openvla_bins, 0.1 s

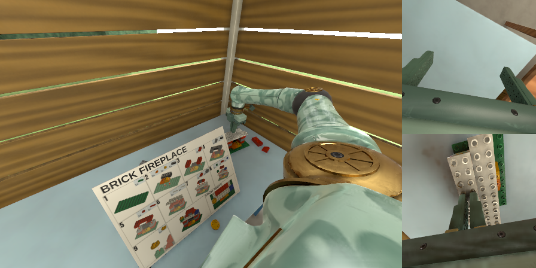R 182 -23 765, 0 76 65, 46 58 -68, 5. L -382 314 91, -1 76 64, -66 48 -57, 110. Base. Head -48 40. Camera 1308, 0 -77 -64

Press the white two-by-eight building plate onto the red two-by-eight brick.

128 129 130 128 128 128 18 128 128 128 128 128 128 255 128 128 128 128 128
